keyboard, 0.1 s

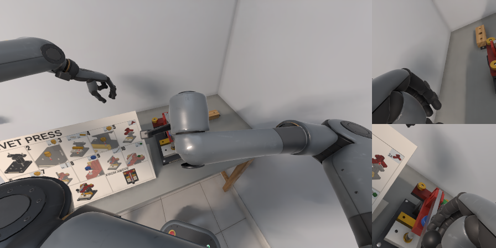R -38 349 276, -1 100 0, -25 0 97, 24, tips 16 26 123, 25 68 125, 6 67 124, -13 41 58. L -334 303 446, 0 100 0, -55 0 -84, 19, tips 17 -29 123, 25 -65 124, 6 -65 125, -13 -40 66. Base. Head 14 46. Camera 1334, 0 72 69, 100 0 0

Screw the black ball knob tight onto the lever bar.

R> q10 z2 index 0 1 0 middle 0 1 0 L> x1
